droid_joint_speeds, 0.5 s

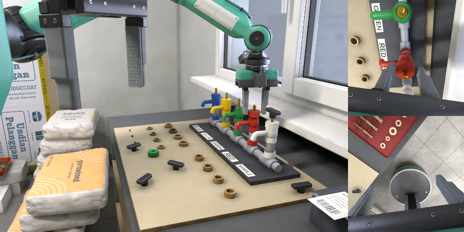R joints 107 23 -89 95 -73 96 -107, 557 -39 344, 0 0 -100, 0 -100 0, 110. L joints -50 133 12 76 133 -58 114, 621 571 166, 0 0 -100, 89 45 0, 43. Torso joints 635. Base. Camera 760 -305 403, -40 87 -28, 91 41 -2

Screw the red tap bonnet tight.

[0.00, 0.00, 0.00, 0.00, 0.00, 0.00, 0.00, 0.00, 0.01, -0.01, 0.01, 0.02, -0.03, 0.01, 0.97, 0.77, 0.000, 0.000, 0.000, 0.000]
